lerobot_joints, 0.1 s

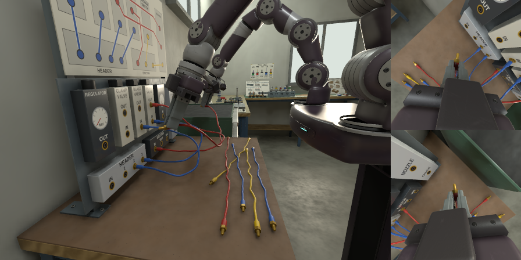R joints 18 16 21 100 -3 19 21, 506 -340 207, 38 -14 -91, -58 -81 -12, 12. L joints -5 6 29 99 -26 26 66, 501 190 226, 39 16 -91, 60 -79 12, 12. Torso joints 764. Base. Camera 335 647 330, 22 -94 -25, -98 -21 -4
{"right_j1.pos": 18.4, "right_j2.pos": 15.9, "right_j3.pos": 21.4, "right_j4.pos": 99.6, "right_j5.pos": -2.8, "right_j6.pos": 18.8, "right_j7.pos": 21.2, "right_grip.pos": 13, "left_j1.pos": -5.3, "left_j2.pos": 6.2, "left_j3.pos": 29.2, "left_j4.pos": 99.1, "left_j5.pos": -26.4, "left_j6.pos": 25.5, "left_j7.pos": 65.9, "left_grip.pos": 12, "t1.pos": 764.0, "forward.pos": 0.0, "left.pos": 0.0, "turn_left.pos": 0.0}

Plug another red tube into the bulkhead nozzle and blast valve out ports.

{"right_j1.pos": 21.5, "right_j2.pos": 24.0, "right_j3.pos": 16.1, "right_j4.pos": 95.2, "right_j5.pos": 23.6, "right_j6.pos": 22.0, "right_j7.pos": -18.5, "right_grip.pos": 0, "left_j1.pos": -6.1, "left_j2.pos": 8.1, "left_j3.pos": 29.5, "left_j4.pos": 91.9, "left_j5.pos": -9.2, "left_j6.pos": 25.0, "left_j7.pos": 37.9, "left_grip.pos": 0, "t1.pos": 768.1, "forward.pos": -0.1, "left.pos": 0.0, "turn_left.pos": 0.0}
